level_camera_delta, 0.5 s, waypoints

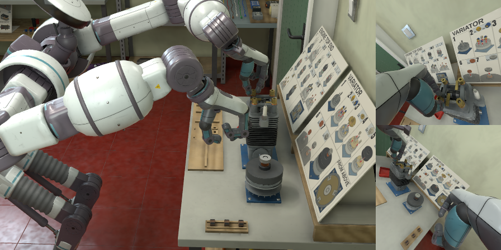R 86 609 984, 0 100 0, 96 0 29, 9, tips 24 37 133, 26 79 135, 9 54 93. L 208 654 1392, 4 100 2, -85 5 -53, 4, tips 21 -39 153, 26 -72 155, 9 -55 87. Base. Camera 896, -1 49 87, 100 1 0

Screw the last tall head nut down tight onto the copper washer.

R500500500500500500501t500500500i500500500m500500500 L500500500500500500505t501503499i498496499m500500500 B500500500
